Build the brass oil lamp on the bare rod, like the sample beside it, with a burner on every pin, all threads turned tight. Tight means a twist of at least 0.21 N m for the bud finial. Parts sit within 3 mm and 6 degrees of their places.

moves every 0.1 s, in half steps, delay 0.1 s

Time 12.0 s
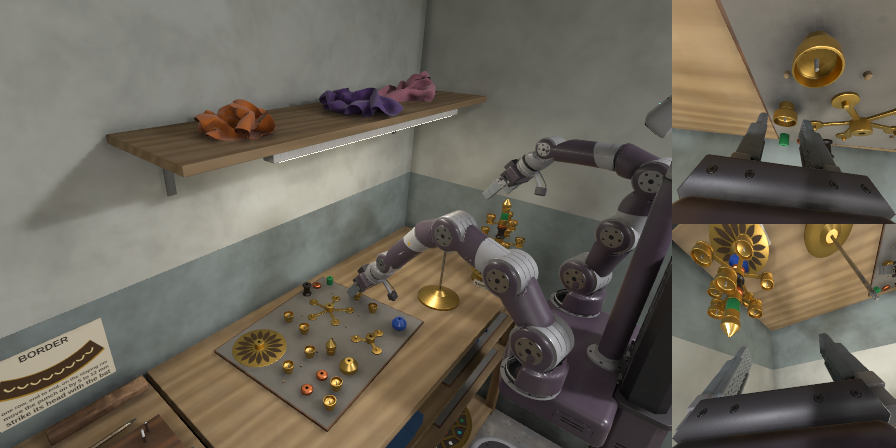C526 R633618562465579551417500444094e691574475 L520701540461579548423500436045e575610473

L501498498500502500460
L501498498500500500467
hold
L501490498
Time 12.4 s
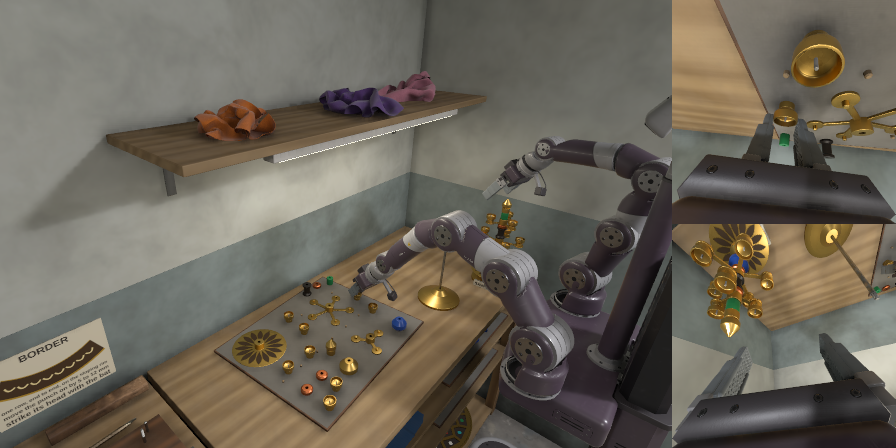C526 R633618562465579551417500444094e691574475 L520701540461579548423500437030e575610473

L501474498
L490458496
L474452493500496500500
L450460490500492500500
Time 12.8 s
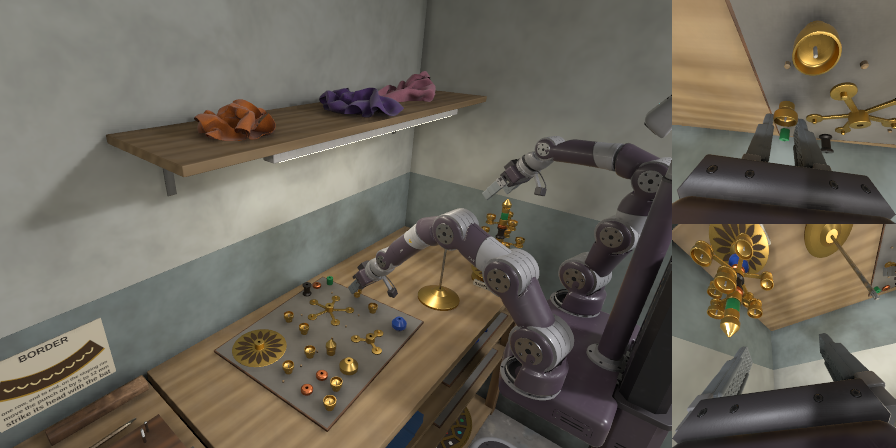C526 R633618562465579551417500444094e691574475 L519695540461579547423500436030e575607471

L422476485500488500500
L404492481500484500500
L399506478500484500500
L403514478502484501500
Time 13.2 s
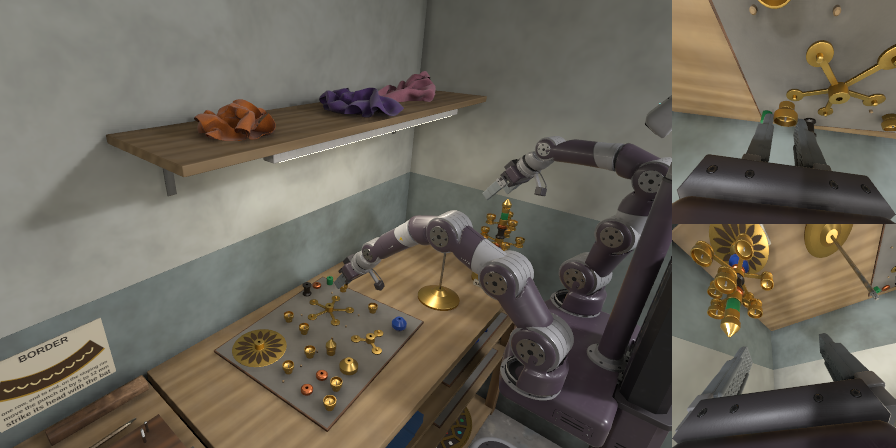C526 R633618562465579551417500444094e691574475 L502692537457579543429500430030e567612470

L409520480501486503500
L425520485501488503500
L446518488
L469510493502496501500
